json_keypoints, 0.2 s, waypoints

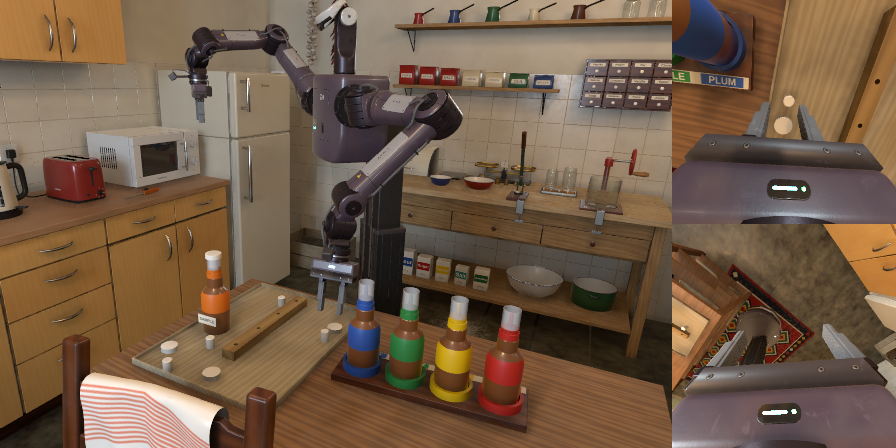R 488 -337 495, 0 0 -100, 0 -100 0, 110. L 257 493 96, 17 20 -97, 76 -65 0, 40. Base. Camera 613 1502 646, -33 -90 -29, -94 33 3
{"right": {"points": [488.0, -337.2, 614.7, 487.8, -272.3, 494.7, 487.8, -402.3, 494.7]}, "left": {"points": [236.2, 469.2, 212.2, 279.3, 473.6, 96.4, 233.7, 512.6, 96.4]}, "base": [0.0, 0.0, 0.000]}

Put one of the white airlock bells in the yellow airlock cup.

{"right": {"points": [488.0, -337.2, 614.6, 487.7, -272.3, 494.5, 487.7, -402.3, 494.6]}, "left": {"points": [241.1, 461.1, 202.6, 284.0, 464.9, 86.7, 238.8, 504.3, 86.8]}, "base": [-0.1, -0.1, 0.000]}
